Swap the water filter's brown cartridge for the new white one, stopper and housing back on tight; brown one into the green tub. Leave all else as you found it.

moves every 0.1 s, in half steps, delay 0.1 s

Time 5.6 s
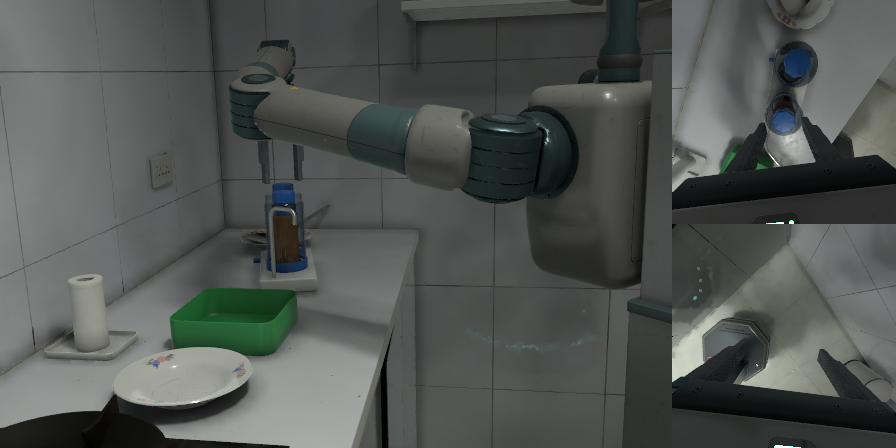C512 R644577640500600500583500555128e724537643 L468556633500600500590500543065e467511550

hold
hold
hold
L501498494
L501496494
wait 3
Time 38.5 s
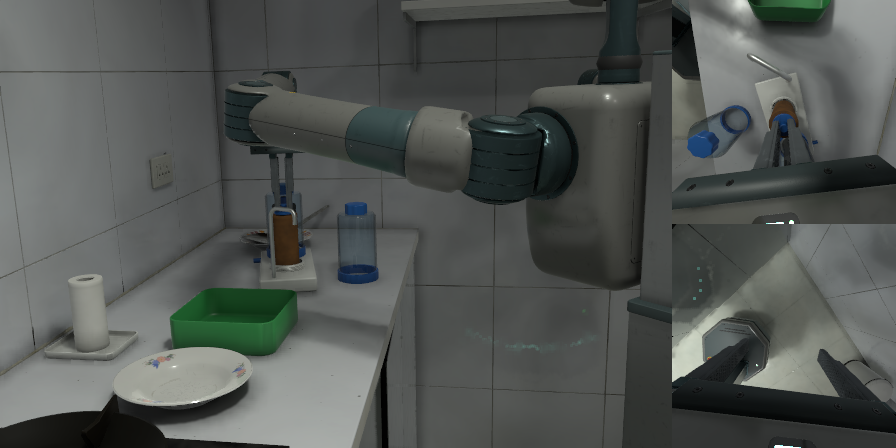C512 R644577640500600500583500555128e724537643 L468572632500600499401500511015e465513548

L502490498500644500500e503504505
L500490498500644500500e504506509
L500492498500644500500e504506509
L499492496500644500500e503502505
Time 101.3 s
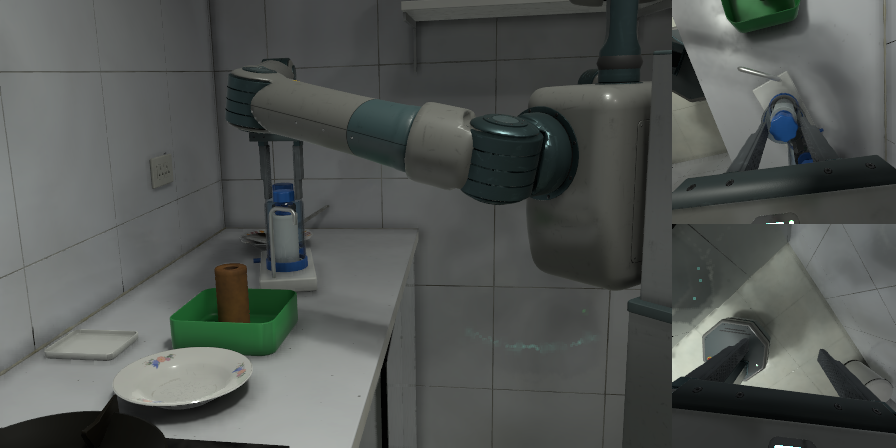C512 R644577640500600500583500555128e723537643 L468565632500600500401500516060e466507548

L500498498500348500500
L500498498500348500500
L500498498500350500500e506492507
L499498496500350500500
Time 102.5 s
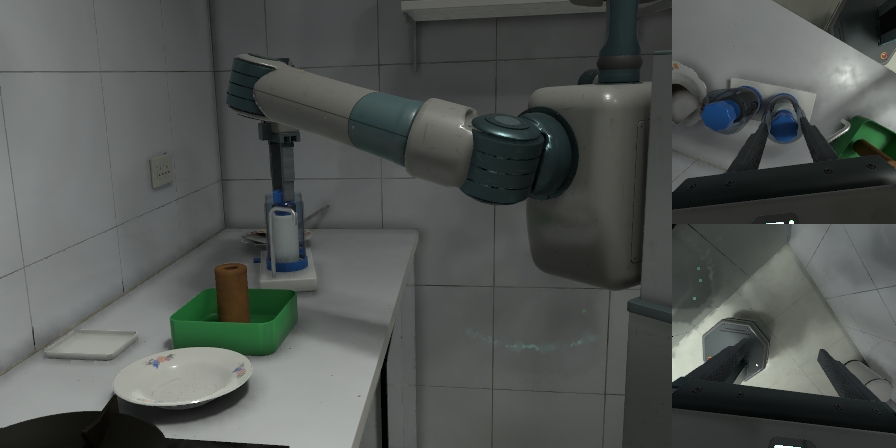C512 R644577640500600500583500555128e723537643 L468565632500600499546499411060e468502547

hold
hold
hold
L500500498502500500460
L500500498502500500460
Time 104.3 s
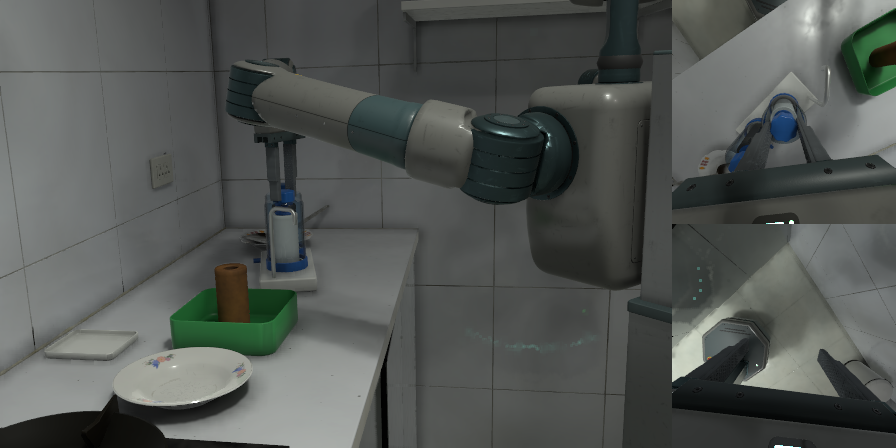C512 R644577640500600500583500555128e723537643 L468565632500600500440500420046e467505547

L500502498500646500500
L500502498500646500500
L500504498500646500500e499514504
L500506498500646500500
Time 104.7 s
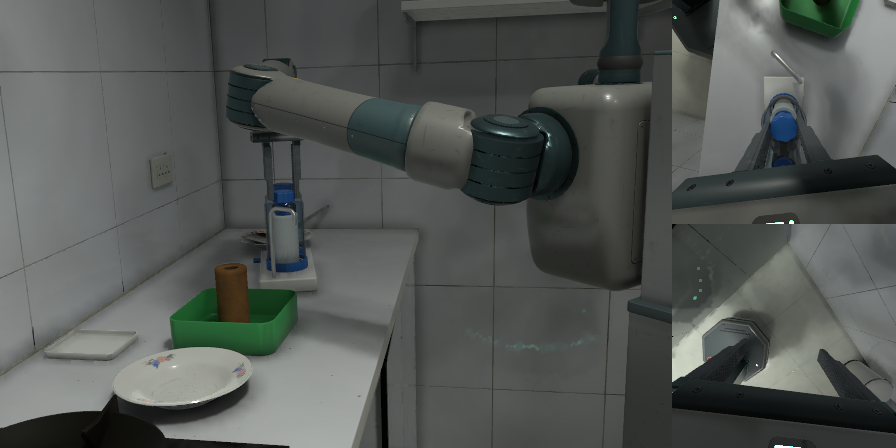C512 R644577640500600500583500555128e723538643 L468565632500600500401500485046e467507548

L499506496500646500500
L499508496500646500500e499514504
L499510496500646500500e499514504
L500510498500646500500e499516506
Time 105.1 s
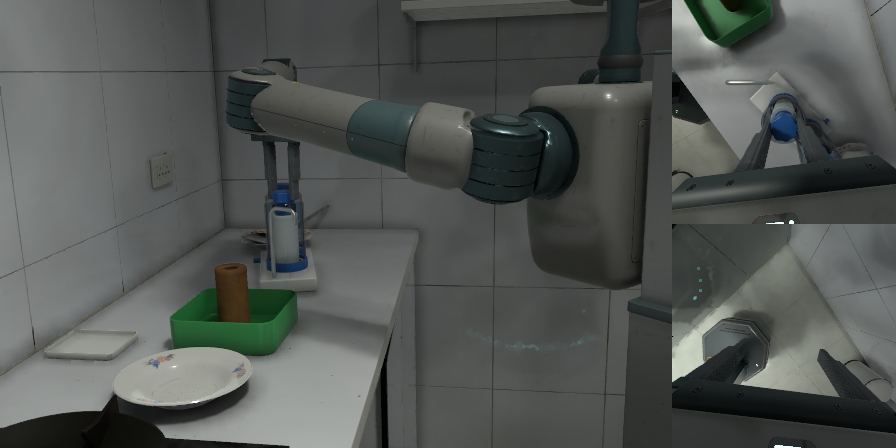C512 R644577640500600500583500555128e723538643 L468565632499600500424499566046e466509548

L500512498500646500500e499516506
L500512498500646500500e499516506
L500512498500646500500e499514504
L500512498500644500500e499514504
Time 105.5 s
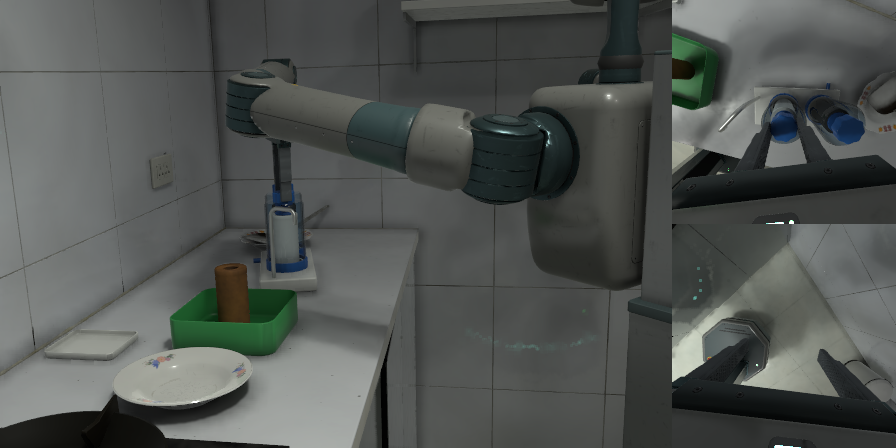C512 R644577640500600500583500555128e723538643 L468565632500600500482499598046e466510548

L500512498500630500500
L499512496498612500500
L499512496498578500500
hold
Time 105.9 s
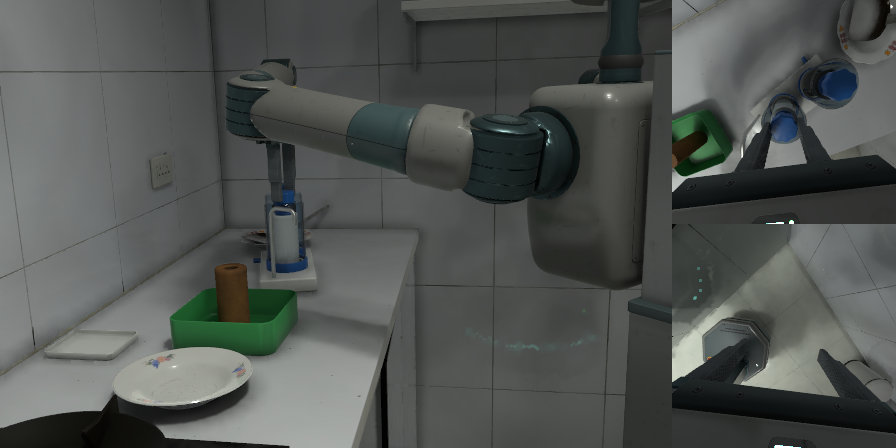C512 R644577640500600500583500555128e723537643 L468565632500600501549500587047e466511548

hold
hold
hold
hold
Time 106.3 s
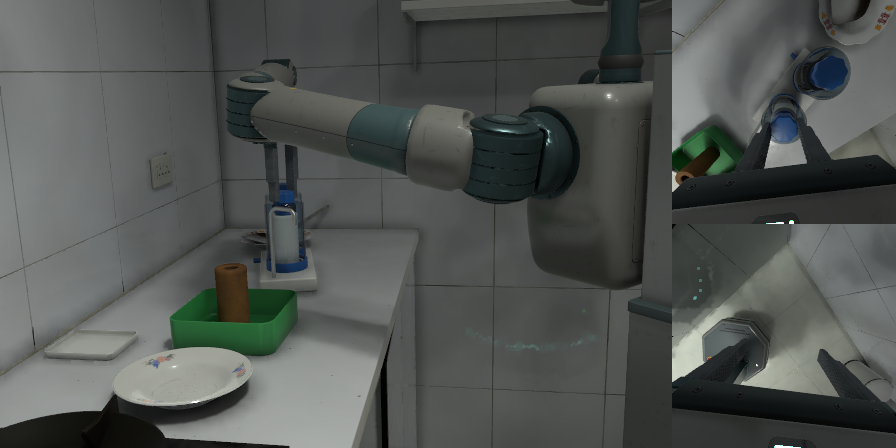C512 R644577640500600500583500555128e723537643 L468566632500600500562500578047e466511548

L502506498500506500500
L502500498500504500520
hold
L500498498500502500500
L499494496
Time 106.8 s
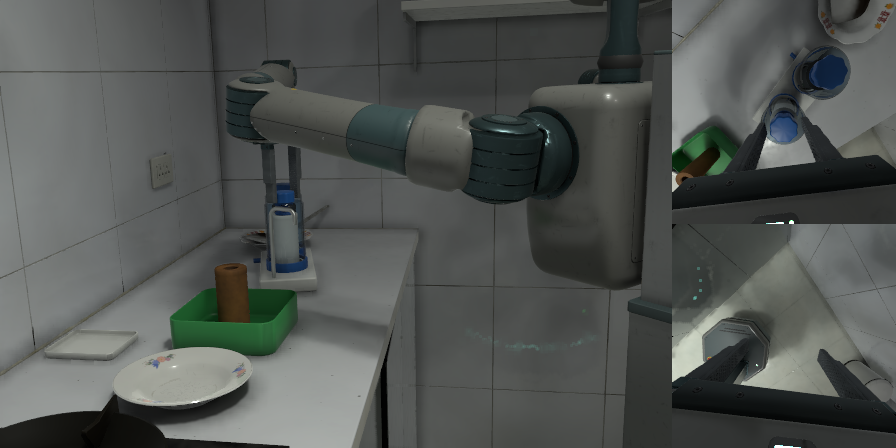C512 R643577640500600500583500555128e723537643 L468566633500600500563500578067e466512548

L501490496
L501478496
L501458494500500500503
L510428481
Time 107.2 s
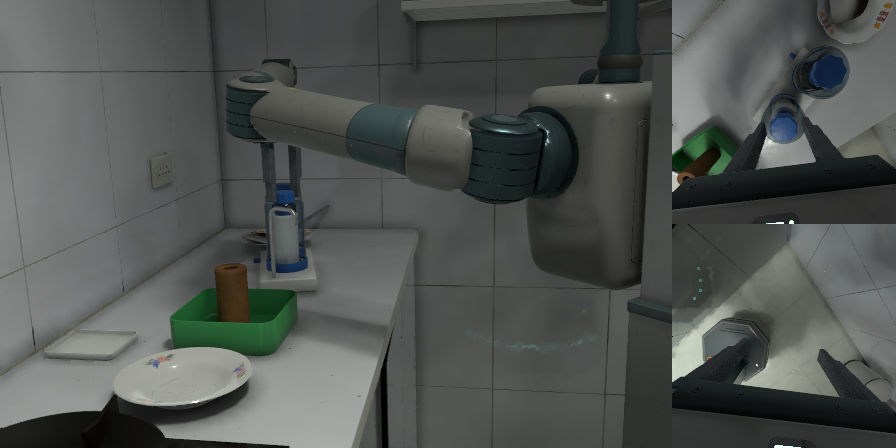C512 R644577640500600500583500555128e724537643 L468565632500600500563500578067e466511548

L522408462500500500509e500454482
L542408433e487450454
L557420407500500498508e477458434
L565436391e473454418
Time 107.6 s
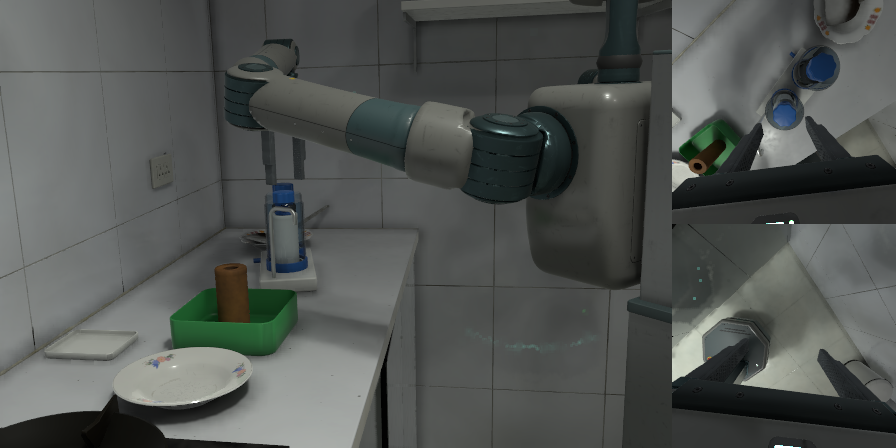C512 R644577640500600500583500555128e724537643 L472552627499600500563500578087e464503542

L567446388500500498503e477452415
L558458403e484456428
L546468424
L530482452
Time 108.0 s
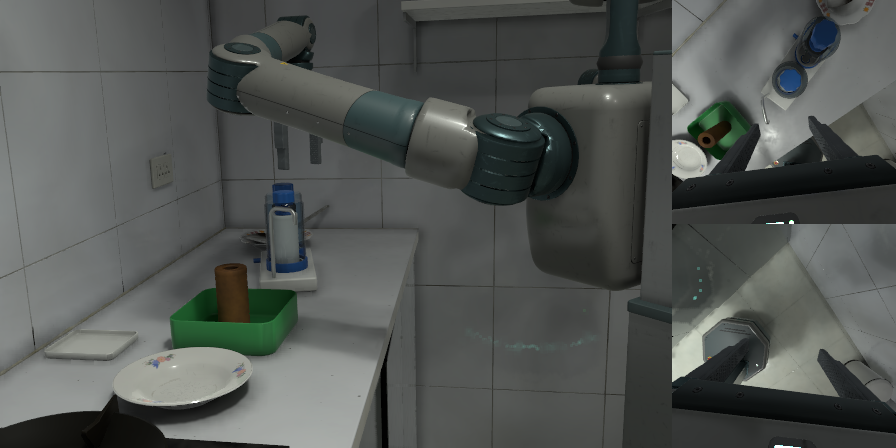C512 R644577640500600500583500555128e723538643 L481544611499600501563500577090e461496530

hold
hold
L503498493
hold
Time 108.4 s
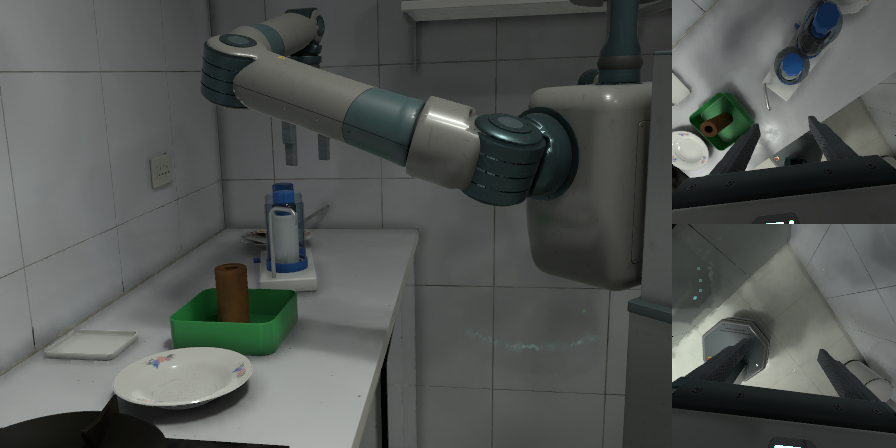C512 R644577640500600500583500555128e723538643 L484542607500600500563500577090e461496528

hold
hold
hold
hold
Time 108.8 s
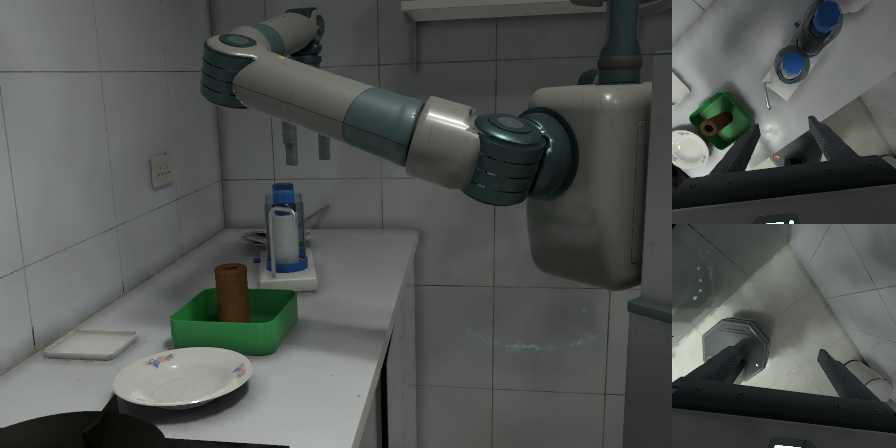C512 R644577640500600500583500555128e723538643 L484542607500600500563500577090e461496528

hold
hold
hold
hold
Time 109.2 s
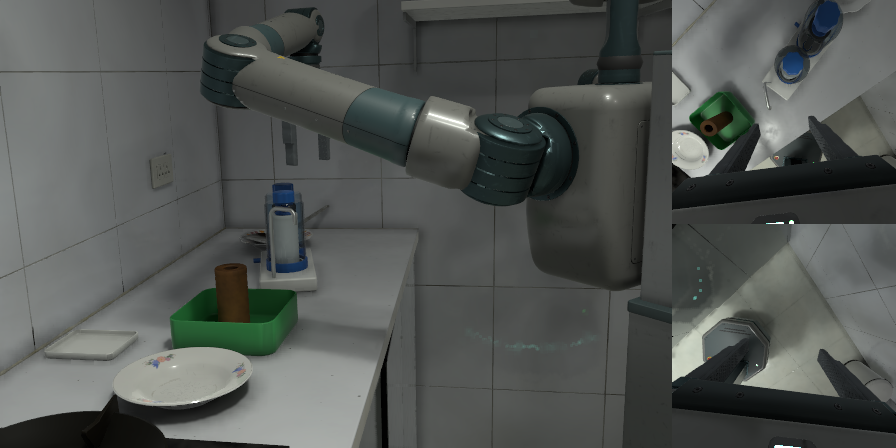C512 R644577640500600500583500555128e723538643 L484542607500600500563500577090e461496528

hold
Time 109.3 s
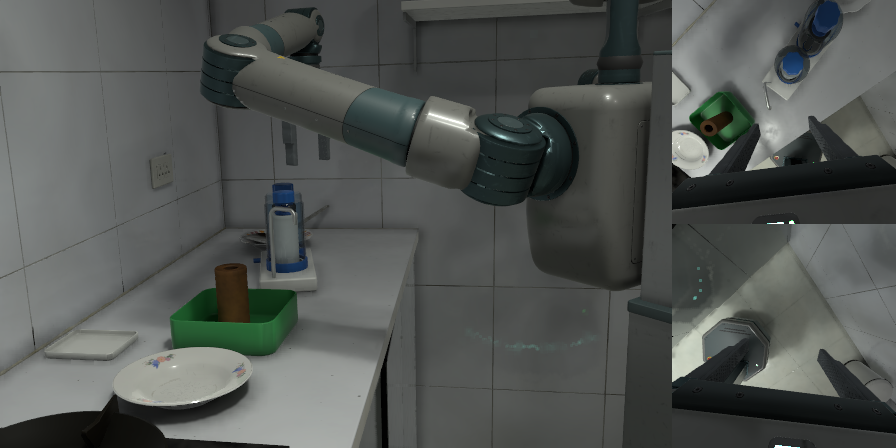C512 R644577640500600500583500555128e723538643 L484542607500600500563500577090e461496528

hold
hold
hold
hold
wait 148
done
